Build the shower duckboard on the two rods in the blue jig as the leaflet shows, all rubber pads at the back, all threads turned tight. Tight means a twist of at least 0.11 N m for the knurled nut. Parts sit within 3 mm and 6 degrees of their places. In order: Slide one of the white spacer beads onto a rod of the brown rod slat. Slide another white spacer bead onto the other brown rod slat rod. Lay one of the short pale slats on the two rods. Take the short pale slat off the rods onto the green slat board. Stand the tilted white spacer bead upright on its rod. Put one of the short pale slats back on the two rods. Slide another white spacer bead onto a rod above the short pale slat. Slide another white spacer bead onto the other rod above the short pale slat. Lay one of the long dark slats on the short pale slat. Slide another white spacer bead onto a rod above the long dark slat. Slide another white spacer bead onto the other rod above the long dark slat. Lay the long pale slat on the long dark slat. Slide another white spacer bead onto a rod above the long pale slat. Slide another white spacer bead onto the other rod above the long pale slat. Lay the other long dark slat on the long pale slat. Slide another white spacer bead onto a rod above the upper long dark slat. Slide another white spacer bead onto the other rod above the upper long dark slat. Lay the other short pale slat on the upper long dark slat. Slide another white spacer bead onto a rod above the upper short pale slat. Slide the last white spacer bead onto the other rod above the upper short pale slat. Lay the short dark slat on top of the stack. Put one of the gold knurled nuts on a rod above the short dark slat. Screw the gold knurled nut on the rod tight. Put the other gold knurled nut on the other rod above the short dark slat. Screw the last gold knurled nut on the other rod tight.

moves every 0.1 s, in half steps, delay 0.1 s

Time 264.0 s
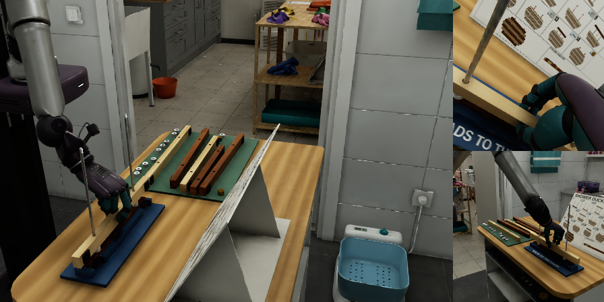C526 R435653480501600500595499469015t515531624i525561625m507562625r490543556l478542551e385530531

Rt500495500i500505500m500505500
Rt500495500i499507500m500506500r500500503l500500503
Rt500497500i499505500m500504500r500499504l500499503
Rr500498507l501498506
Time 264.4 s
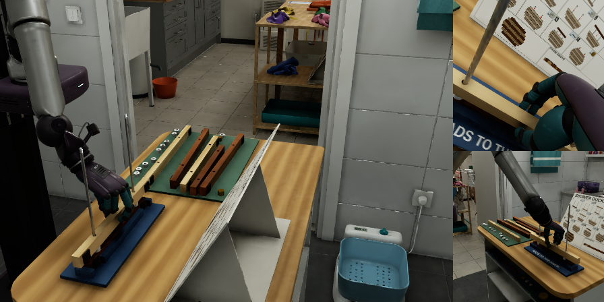C526 R435653480501600500595499469026t515526624i524567625m507567625r490542559l478541553e385530531

hold
R498486501r500501503l500500503
R497472503r500500502l500500502
R495454508500496500500r500500502l500500502
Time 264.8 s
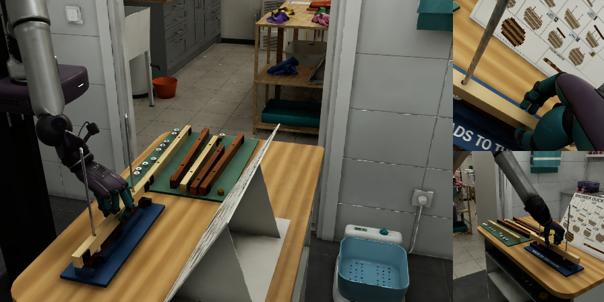C526 R435651480501600500595499469027t515526624i523568625m506568625r490542564l478540558e385529532

R490446519500490500500r500499502l501499502
R479458536500480500500
R469478554502472499500
R461494568502464499500
